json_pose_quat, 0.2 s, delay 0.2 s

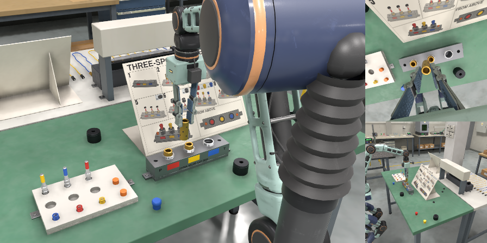R 521 -86 169, 1 1 -100, 0 -100 -1, 25. Base. Camera -265 410 695, 73 -46 -50, -52 -85 2
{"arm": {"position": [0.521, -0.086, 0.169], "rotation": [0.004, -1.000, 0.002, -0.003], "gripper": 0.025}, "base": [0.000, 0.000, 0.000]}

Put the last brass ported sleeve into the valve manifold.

{"arm": {"position": [0.521, -0.168, 0.155], "rotation": [-0.002, -1.000, 0.002, -0.005], "gripper": 0.000}}
